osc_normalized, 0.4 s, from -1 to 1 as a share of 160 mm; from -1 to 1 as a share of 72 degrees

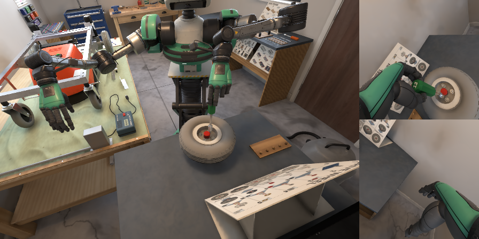R 584 -436 281, 0 0 -100, 89 46 0, 95, tips 15 -8 124, 21 102 126, 4 102 125, -12 103 122, -27 100 104. L 489 108 293, 0 -1 -100, -99 10 0, 22, tips 15 -28 124, 24 -67 125, 6 -63 125, -10 -42 56, -22 -42 51. Base. Camera 1016 50 690, -72 -11 -69, -8 99 -7

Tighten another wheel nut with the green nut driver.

[0.000, 0.000, 0.000, 0.000, 0.000, 0.000, -0.99, 0.000, 0.000, 0.000, 0.000, 0.000, 0.000, 0.000, 0.000, 0.000, 0.000, 0.000, 0.000, 0.000, 0.000, 0.000, -0.078, -0.003, -0.036, 0.000, 0.001, 0.035, 0.84, 0.009, 0.000, 0.000, 0.000, 0.000, 0.000, 0.000, 0.000, 0.000, 0.000, 0.000, 0.000, 0.000, 0.000, 0.000, 0.000, 0.000, 0.000]
